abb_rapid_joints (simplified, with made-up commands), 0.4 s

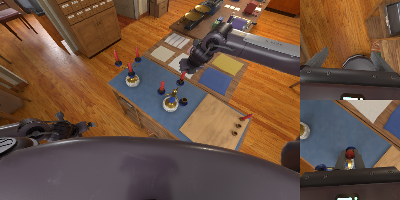R joints 94 42 -100 97 -65 -16 -44, 594 -163 1063, 42 5 -91, 12 -99 0, 19. L joints 44 108 -100 138 -25 -40 -47, 233 394 923, 25 18 -95, 57 -82 0, 110. Torso joints 845. Base. Camera 120 7 1538, 48 4 -88, 8 -100 0
T_ROB_R: MoveAbsJ [94.3,41.7,-99.7,96.6,-65.4,-16.2,-44.2], v10, fine, tool0;
T_ROB_R: g_MoveTo 19.3;
T_ROB_L: MoveAbsJ [43.9,107.6,-99.6,137.6,-24.8,-39.6,-46.7], v10, fine, tool0;
T_ROB_L: g_MoveTo 110.0;
Set_torso [844.8];
Set_base [0.0,0.0,0.0];

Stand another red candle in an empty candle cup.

T_ROB_R: MoveAbsJ [93.1,41.8,-100.2,96.3,-64.0,-17.0,-44.8], v30, fine, tool0;
T_ROB_R: g_MoveTo 15.3;
Set_base [0.1,0.0,0.0];
